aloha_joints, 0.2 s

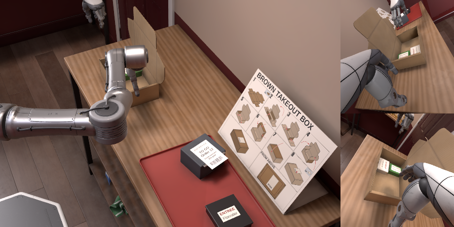R joints 82 50 -76 105 91 -48 -1, 652 -29 152, 1 0 -100, 31 95 0, 104, tips 7 -23 127, 25 126 127, 6 125 128, -11 125 124. L joints 93 81 -119 78 -17 50 91, 645 401 166, 2 -5 -100, -42 90 -6, 38, tips 12 -13 134, 16 -88 136, 6 -47 80, -11 -44 71. Torso joints 716. Base. Camera 200 -1337 1333, 30 65 -70, 90 -43 -1
[1.618, 1.417, -2.076, 1.369, -0.293, 0.879, 1.596, 0.37, 0.012, -0.013, 0.134, 0.016, -0.088, 0.136, 0.006, -0.047, 0.080, -0.011, -0.044, 0.071, 1.425, 0.869, -1.318, 1.827, 1.588, -0.832, -0.012, 1.00, 0.007, -0.023, 0.127, 0.025, 0.126, 0.127, 0.006, 0.125, 0.128, -0.011, 0.125, 0.124, 0.716, 0.000, 0.000, 0.000]

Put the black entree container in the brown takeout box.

[1.621, 1.417, -2.077, 1.369, -0.294, 0.880, 1.599, 0.37, 0.013, -0.013, 0.134, 0.016, -0.089, 0.136, 0.006, -0.047, 0.080, -0.011, -0.044, 0.071, 1.385, 1.020, -1.319, 1.910, 1.556, -0.816, 0.067, 1.00, 0.007, -0.024, 0.126, 0.025, 0.122, 0.128, 0.006, 0.123, 0.130, -0.011, 0.124, 0.125, 0.716, 0.000, 0.000, 0.000]
